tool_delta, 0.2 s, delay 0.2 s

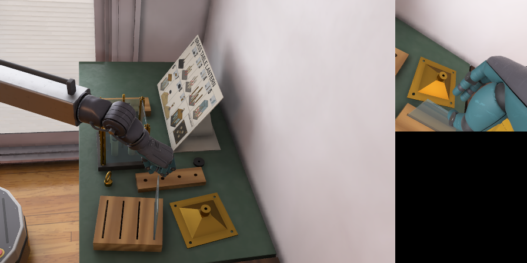R 13 883 776, 1 100 0, 100 -1 1, 22, tips 15 29 122, 24 66 123, 6 66 123, -9 31 79, -18 32 70. Base. Camera 1906, 10 67 73, 99 -15 0

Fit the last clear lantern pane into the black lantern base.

R464508533500500494499t500500500i500500500m500500500r500500499l500500501 B500500500
